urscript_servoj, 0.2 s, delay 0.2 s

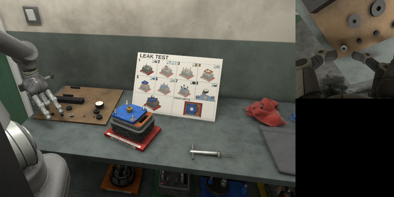R joints -43 42 -43 101 19 61 105, 605 106 50, 0 0 -100, -73 -68 0, 33, tips 0 -30 158, 30 124 157, 0 27 160, -30 124 157. Torso joints 709. Base. Camera -328 -270 622, 85 -14 -52, -16 -99 0
servoj([-0.7582, 0.7293, -0.7555, 1.7620, 0.3336, 1.0566, 1.8382])
rq_move(199)
set_thumb([0.000, -0.030, 0.158])
set_index([0.030, 0.124, 0.157])
set_middle([0.000, 0.027, 0.160])
set_ring([-0.030, 0.124, 0.157])
set_torso([0.709])
set_base([0.000, 0.000, 0.0000])

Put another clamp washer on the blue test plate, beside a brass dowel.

servoj([-0.7380, 0.7682, -0.7279, 1.7680, 0.3821, 1.0072, 1.8290])
rq_move(200)
set_ring([-0.030, 0.124, 0.158])
set_base([0.000, 0.000, 0.0001])
